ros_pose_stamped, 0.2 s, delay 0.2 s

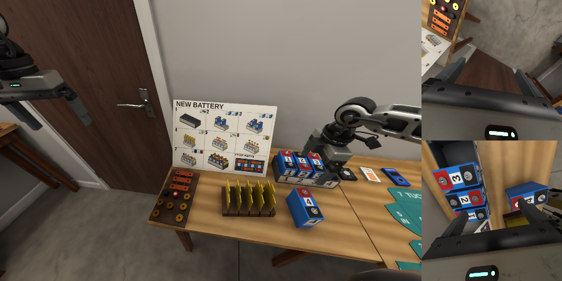R 353 -406 150, 0 0 -100, -97 26 0, 110. L 490 320 322, 0 0 -100, 0 100 0, 110. Base. Camera 122 -15 535, 73 -13 -67, -17 -98 0
right_pose: {position: {x: 0.3533, y: -0.4057, z: 0.1496}, orientation: {x: -0.608, y: 0.794, z: -0.002, w: 0.001}}
right_gripper: {position: 0.1100}
left_pose: {position: {x: 0.4900, y: 0.3198, z: 0.3216}, orientation: {x: -0.001, y: 1.000, z: 0.000, w: 0.000}}
left_gripper: {position: 0.1100}
base: {forward: 0.0000, left: 0.0000, turn_left: 0.000}

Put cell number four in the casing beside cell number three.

right_pose: {position: {x: 0.2715, y: -0.3589, z: 0.1357}, orientation: {x: -0.636, y: 0.772, z: 0.000, w: -0.001}}
left_pose: {position: {x: 0.4901, y: 0.3199, z: 0.3216}, orientation: {x: -0.001, y: 1.000, z: 0.000, w: 0.000}}
base: {forward: -0.0002, left: 0.0000, turn_left: 0.000}
